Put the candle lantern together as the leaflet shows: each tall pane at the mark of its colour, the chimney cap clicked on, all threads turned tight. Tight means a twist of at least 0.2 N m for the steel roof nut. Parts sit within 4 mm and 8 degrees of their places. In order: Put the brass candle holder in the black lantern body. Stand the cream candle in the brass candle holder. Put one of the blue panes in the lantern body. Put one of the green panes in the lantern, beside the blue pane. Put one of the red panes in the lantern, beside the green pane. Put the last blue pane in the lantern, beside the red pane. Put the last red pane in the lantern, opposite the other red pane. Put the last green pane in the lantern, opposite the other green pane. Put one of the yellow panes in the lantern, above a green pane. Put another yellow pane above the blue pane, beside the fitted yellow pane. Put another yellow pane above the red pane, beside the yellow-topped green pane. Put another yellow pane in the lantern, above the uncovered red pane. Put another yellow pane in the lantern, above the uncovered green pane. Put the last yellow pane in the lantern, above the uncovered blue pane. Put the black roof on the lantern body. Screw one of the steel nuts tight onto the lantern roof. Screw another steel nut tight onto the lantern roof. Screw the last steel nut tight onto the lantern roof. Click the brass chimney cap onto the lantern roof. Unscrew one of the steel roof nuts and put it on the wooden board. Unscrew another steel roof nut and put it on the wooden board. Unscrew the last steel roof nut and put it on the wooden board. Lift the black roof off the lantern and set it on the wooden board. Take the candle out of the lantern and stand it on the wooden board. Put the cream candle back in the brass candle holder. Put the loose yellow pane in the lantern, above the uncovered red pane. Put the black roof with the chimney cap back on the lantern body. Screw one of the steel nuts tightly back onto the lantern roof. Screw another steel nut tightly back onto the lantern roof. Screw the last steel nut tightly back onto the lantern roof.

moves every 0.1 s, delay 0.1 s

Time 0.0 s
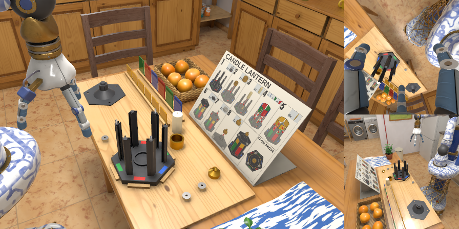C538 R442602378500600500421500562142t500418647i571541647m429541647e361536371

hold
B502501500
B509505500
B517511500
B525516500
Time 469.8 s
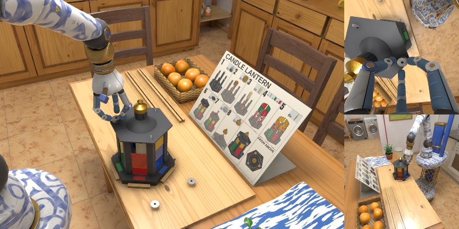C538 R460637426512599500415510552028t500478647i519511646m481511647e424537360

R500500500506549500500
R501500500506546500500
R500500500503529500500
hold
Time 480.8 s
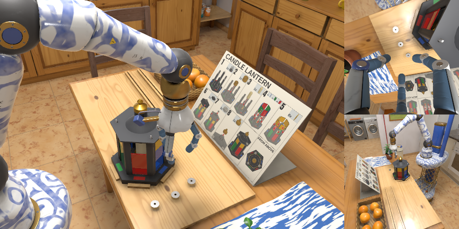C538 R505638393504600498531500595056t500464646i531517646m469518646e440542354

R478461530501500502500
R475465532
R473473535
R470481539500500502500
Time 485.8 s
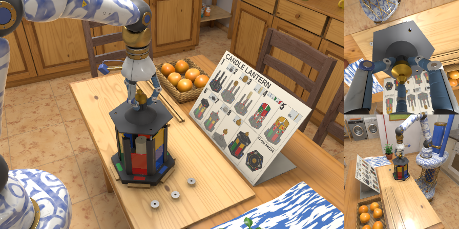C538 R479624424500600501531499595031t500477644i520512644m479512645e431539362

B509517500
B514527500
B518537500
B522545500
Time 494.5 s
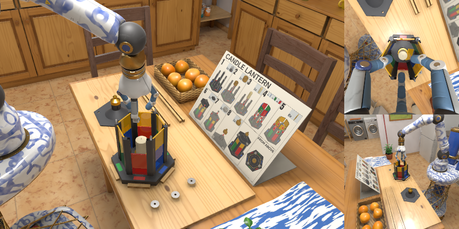C538 R479634424501597522584511447047t500469647i527516647m473515647e404539414

R499528500
R499517501
hold
R500501500
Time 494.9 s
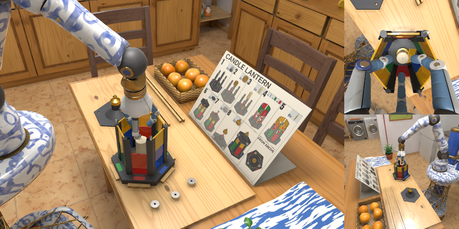C538 R479648424502598522584510446047t500469647i527516647m473515647e410542413

hold
hold
hold
R500501500
R501503501e503501496
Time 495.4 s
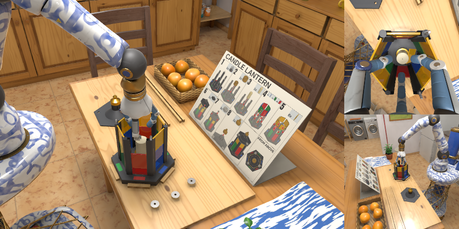C538 R479648424502598522584510446047t500469647i527516647m473515647e410542414

R501504501499500501500
R501505500
R501505501
R501505501
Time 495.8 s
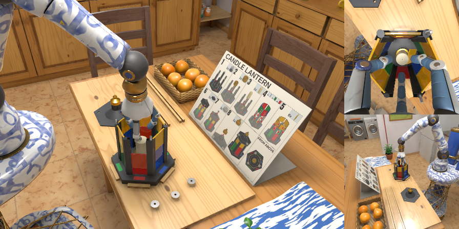C538 R479650424501598521584510446047t500469647i527516647m473515647e412543413

R501506501
R500506500
R499505500
R500505500
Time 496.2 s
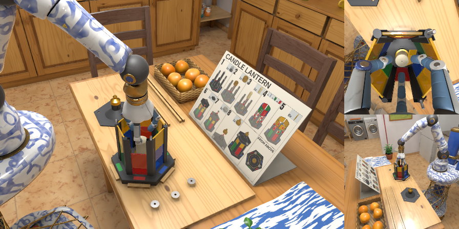C538 R479653424501598521584510446047t500469647i527516647m473515647e413543413

R500505500
R500505500
R499505500
R500506500
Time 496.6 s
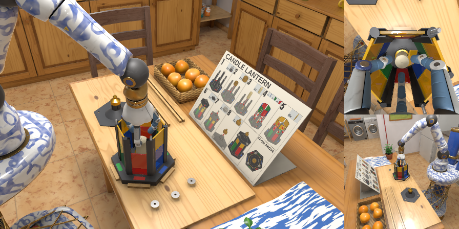C538 R479655424501598521584510446047t500469647i527516647m473515647e415544413

R500506500
R500505500
R500505500
R500506500
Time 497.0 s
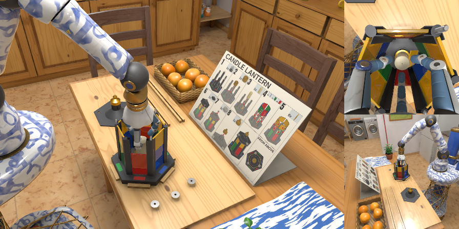C538 R479657424501598521584510446047t500469647i527516647m473515647e416545412

R499506500
R499505500
R499505501
R500505501t500499500
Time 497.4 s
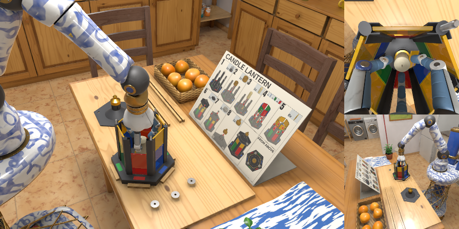C538 R479660424501598521584511446046t500469647i527516647m473515647e418546412

R500506500
R499504500
Rt500499500
hold
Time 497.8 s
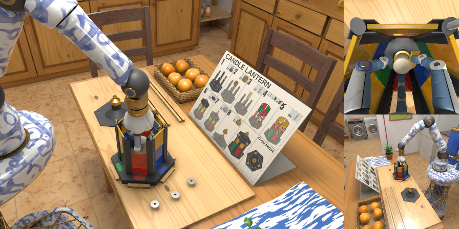C538 R479662424501598521584511446046t500469647i527516647m473515647e419547412

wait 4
Rt500503500i497498500m503498500
Rt500505500i495497500m504498500
Rt500505500m505498500
Rt500505500i495498500m505498500
Rt500504499i494497498m505497498
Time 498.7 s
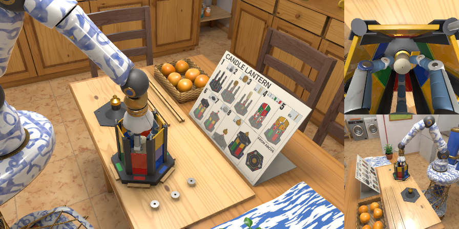C538 R479662424501598521584510446039t500473647i524514647m476514647e419546412

Rt500511495i485492493m515491493
Rt500517492i477487487m522487487
Rt500515493i480488489m520489489
Ri480488489m521489489
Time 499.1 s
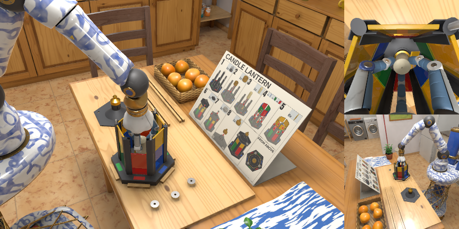C538 R479662424501598521584510446033t500476646i522513646m478512646e419546412

Rt500516493i478487488m522488488
Rt500517492i477486487m524488487
Rt500518492i476486487m524487487
Ri476486486m525487486
Rt500518491i475486486
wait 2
R500497500
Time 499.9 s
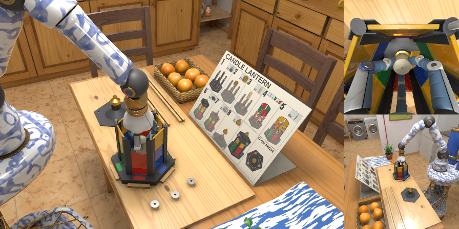C538 R479662424501598521584510446032t500477645i521512646m479512646e419546412

R500494500t500518491i475485485m526487485
R500490500
R501485500t500519491i474485485
R501480500m526486485
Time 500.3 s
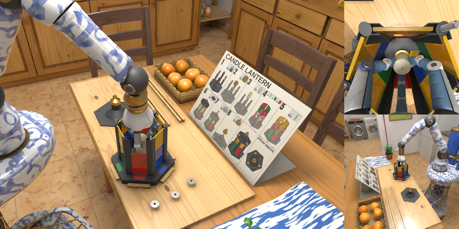C538 R479659424501598521584510446032t500477645i522512646m479512646e417546412

R500478500
R500477500
R500476501
R501470501
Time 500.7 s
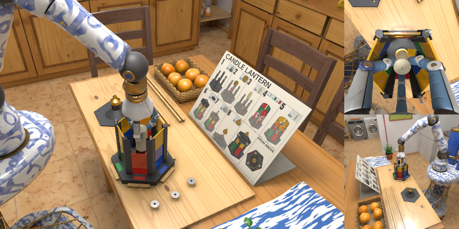C538 R479649424502598521584510446032t500477645i521512646m479512646e412543413

R501463500
R500457499
R501452500
R506451503
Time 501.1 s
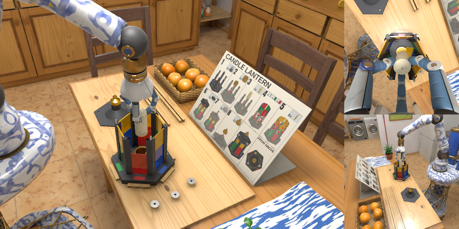C538 R479632424502598521584510446032t500477645i521512646m479512646e405539414

R512455507
R524471515
R535487523
R542500527
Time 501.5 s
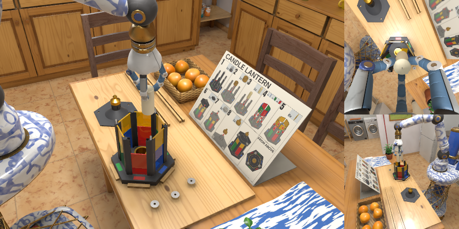C538 R487615429502598520584510446032t500477645i521512646m479512646e404539415

R542508527
R540516526
R538524524
R533533521t500518491m526487485
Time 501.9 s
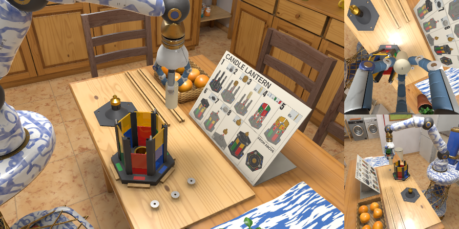C538 R504620441500598520584511446032t500477645i521512646m479512646e422548419

R526539517e527525504
R518544512
R511548507
R505550504
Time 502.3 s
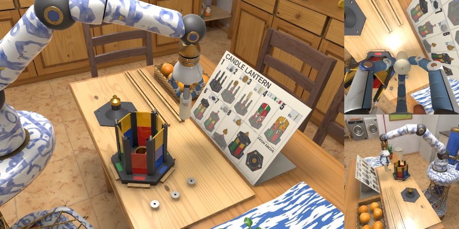C538 R514637447501598520584511446032t500477645i521512646m479512646e434560422

R501550501t500519491i474484484m527487484
R499547500
R499540499
R499528499
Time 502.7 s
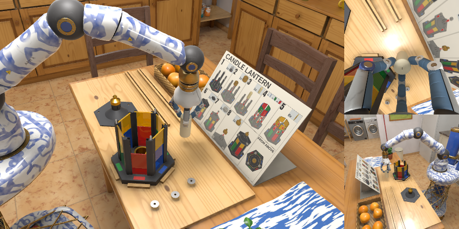C538 R515658448501598521584511446032t500477645i522512646m479513646e440566423

R499518500
R499509500
hold
hold
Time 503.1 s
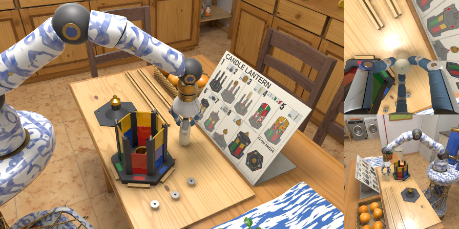C538 R515665448501598521584510446032t500477645i522512646m479513646e442569423

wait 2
R500500500499499500500
R500503501497499500500
R500505501497500501500
R500505500
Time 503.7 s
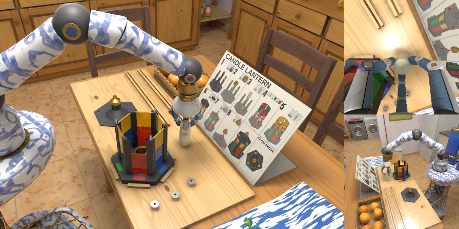C538 R515666448501598519584509447032t500477645i522512646m479513646e442570424

R500505499
R499505499
R499505500
R500499500
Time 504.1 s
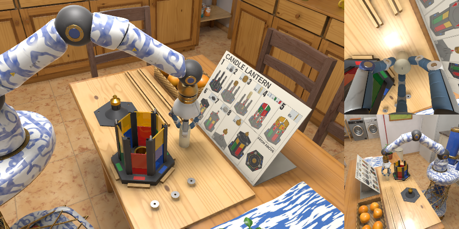C538 R515668448501598518584509446032t500477645i522512646m479513645e443571424

R500499500
Ri472485484
hold
hold
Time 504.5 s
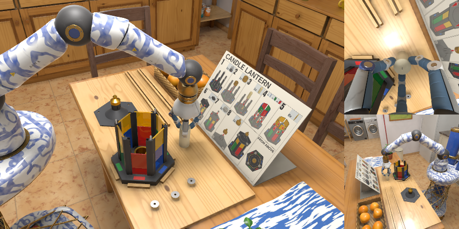C538 R515668448501598518584509446032t500477645i522512646m479513645e443571424

hold
Rt500515493i477488488m522489489
Rt500506498i491495497m509495497
Rt500499500i500500501m499500500
Rt500499500i501500500m499501500
Rt500499500i501501500
Rt500498499i502501499m499501499
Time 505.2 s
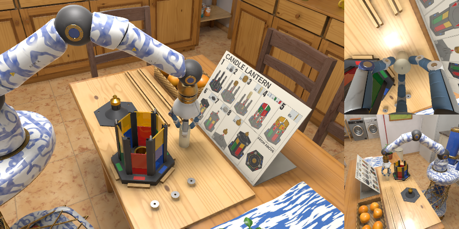C538 R515668448501598518584509446037t500475646i523513647m477513646e443571424

Rt500495500i504502500m496502500
Rt500493500i505503499m495503500
Rt500495501i504502500
Rt500497501m497501501
hold
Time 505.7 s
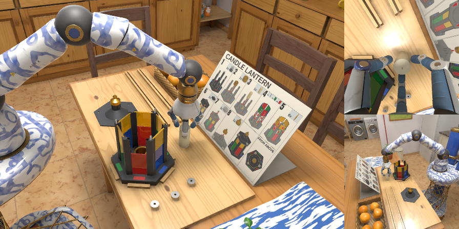C538 R515668448501598518584509446047t500469646i528516646m473516646e443571424

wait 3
R500499500
R500493500
R500486500t500502500i499500500m502499500
R500474500t500507500i494497500m507496500
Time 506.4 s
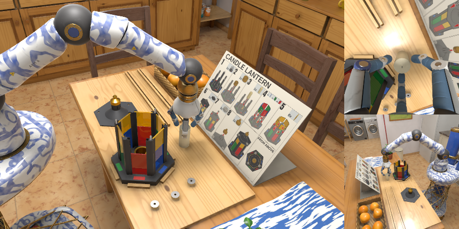C538 R515666448500598518584509446049t500468646i529516646m471516647e443570424

R500462501t500511500i490495500m511494500
R500453501t500511500i491495500m510494500
R500448500500501500500t500504500i495497500m505497499
R496448496500507499500t500504500i496498500m503498499
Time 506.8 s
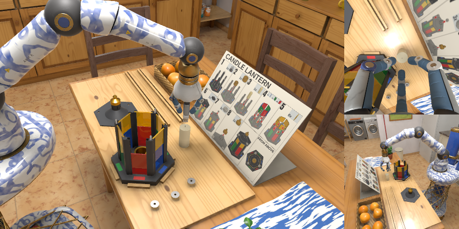C538 R515648448501598518584509446028t500479646i520512646m481511647e438565424

R491452492500514499500t500501500i499499500m503499499
R484465488500523498500t500508497i491495496m511494496
R479479485500532496500t500501500i499500500m500501500
R476487483501536495500t500507497i491495496m507496496
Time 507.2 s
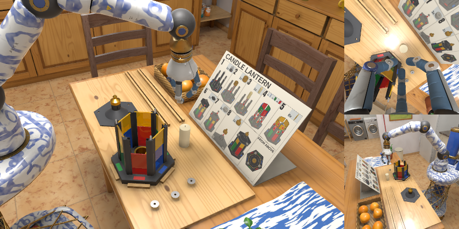C538 R510630444509598517566506425017t500483645i515509645m487507645e428554424

R475491482502536496500t500497501i502501502m495502502
R475493482502536496500t500497501
R475493483503536496500
R475494483504536496500
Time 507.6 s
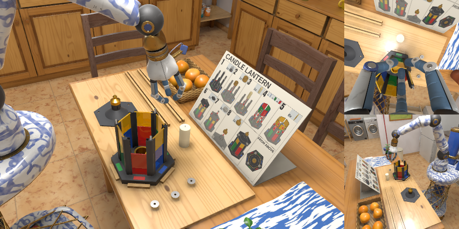C538 R500627436525596511517507402019t500482646i515509646m485508646e410542423

R475495482504536496500
R475499482504536496500
R476506483505535496500
R482522487504529496500
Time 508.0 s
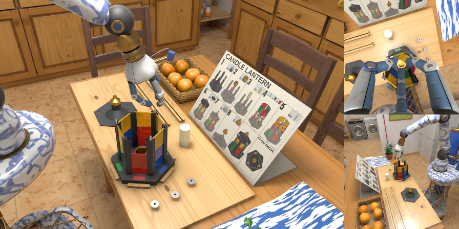C538 R489626427535594502464516408022t500481646i516509646m483509646e394536421

R488538492503521497500
R494545496502512499500
R497543498
R499533499
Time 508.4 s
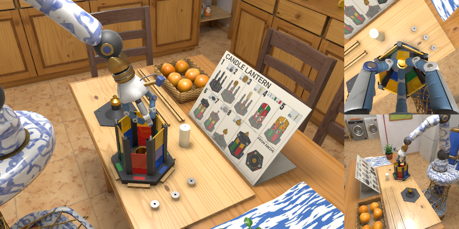C538 R485642424538592497441522422022t500481646i516509646m483509646e394537422

R500521500
R500510500
hold
hold
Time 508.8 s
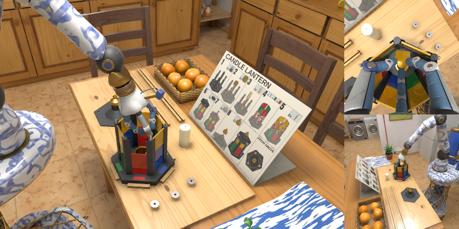C538 R485650424538592497441522422022t500481646i516509646m483509646e401539425

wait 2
R500501500
R499503501
R499505501e503501498
R500505500499500500500e504501498
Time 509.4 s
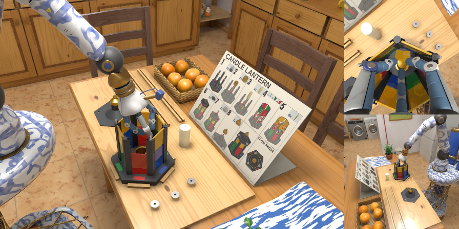C538 R485651424538592497441522422022t500481646i516509646m483509646e401539425

R500505500e504501501
R499505501
R499505501500500501500
R500505501
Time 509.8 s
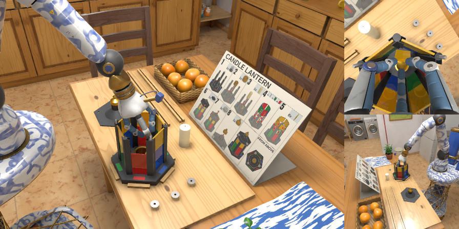C538 R484654424538593496441521422022t500481646i516509646m483509646e403539425

R500506501
R499506500
R499505500
R499505500
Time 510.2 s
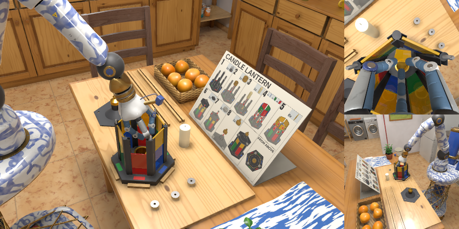C538 R484656424537593496441520422022t500481646i516509646m483509646e405540425

R499505500
R499505500
R499505500
R500505500
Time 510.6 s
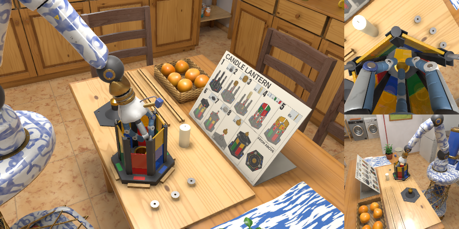C538 R484659424537593496441520422022t500481646i516509646m483509646e406541426

R501505500
R501506500
R500506499
R500505500
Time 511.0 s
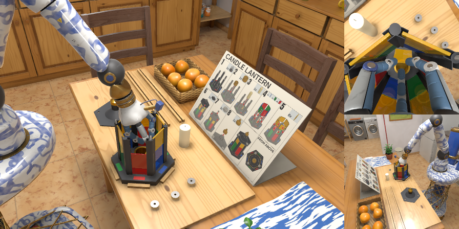C538 R484661424537593496441520422022t500481646i516509646m483509646e408542426

R501505500
R501505500
R501505500
R501505499
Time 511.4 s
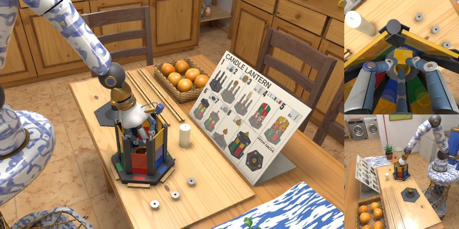C538 R485664424537593496441520422022t500481646i516509646m483509646e410543427

R501505499
R501505500
R501505500
R501504500
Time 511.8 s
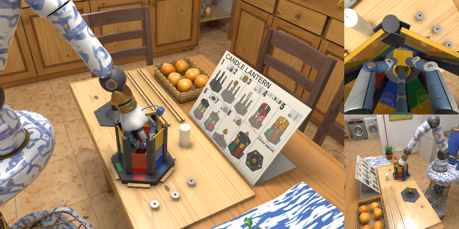C538 R485666424537593496441520422022t500481646i516509646m483509646e412544427

hold
hold
hold
R500501499
R501504499
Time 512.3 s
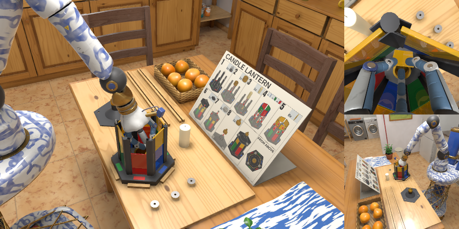C538 R485667424537593496441520422022t500481646i516509646m483509646e413544427

R501505500
R501505500
R501505500
R501506500
